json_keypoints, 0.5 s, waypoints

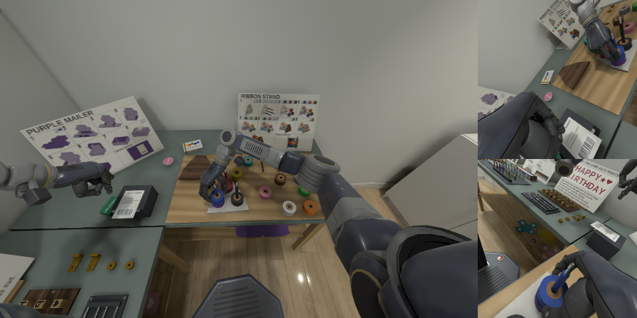R 446 28 77, -29 -10 -95, -33 94 1, 48, tips 16 13 124, 24 76 125, 6 76 125, -10 43 56, -22 41 51. L 433 350 211, 0 -1 -100, -82 57 -1, 0, tips 21 -44 80, 18 -48 124, 6 -44 75, -10 -40 66, -23 -38 59. Base. Camera 112 -10 640, 67 -10 -73, -15 -99 0
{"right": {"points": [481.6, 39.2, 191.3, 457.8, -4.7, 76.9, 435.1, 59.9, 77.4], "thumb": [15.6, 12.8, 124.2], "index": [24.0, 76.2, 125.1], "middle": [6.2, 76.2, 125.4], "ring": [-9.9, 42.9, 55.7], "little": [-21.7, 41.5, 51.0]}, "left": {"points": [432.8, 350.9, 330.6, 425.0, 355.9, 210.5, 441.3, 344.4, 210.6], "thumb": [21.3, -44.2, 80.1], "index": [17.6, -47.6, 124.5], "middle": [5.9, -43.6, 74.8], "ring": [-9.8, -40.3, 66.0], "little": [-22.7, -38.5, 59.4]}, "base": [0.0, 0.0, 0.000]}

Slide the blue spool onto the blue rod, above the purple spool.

{"right": {"points": [482.4, 38.1, 245.5, 461.1, -12.8, 131.1, 433.5, 65.8, 131.6], "thumb": [15.4, 7.1, 124.2], "index": [23.9, 85.0, 125.3], "middle": [6.2, 85.1, 125.4], "ring": [-9.9, 41.1, 60.0], "little": [-20.7, 38.5, 54.0]}, "left": {"points": [432.9, 350.9, 330.6, 425.1, 355.9, 210.5, 441.5, 344.5, 210.6], "thumb": [21.0, -43.9, 79.8], "index": [17.6, -47.5, 124.7], "middle": [5.9, -43.6, 74.7], "ring": [-10.2, -40.5, 65.6], "little": [-22.7, -38.5, 59.3]}, "base": [-0.1, -0.1, 0.000]}
